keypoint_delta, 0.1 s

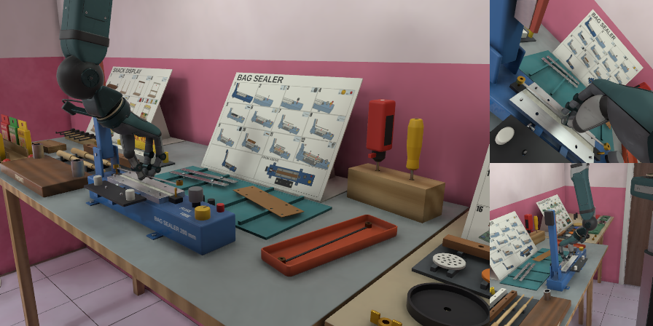R -209 248 845, 3 100 4, 69 -5 72, 0, tips 15 38 124, 24 52 126, 6 53 125. Base. Camera 1138, 0 26 96, 100 1 0

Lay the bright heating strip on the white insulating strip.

R496501496503500504497500498t501506498i499496499m500498499 B500500500
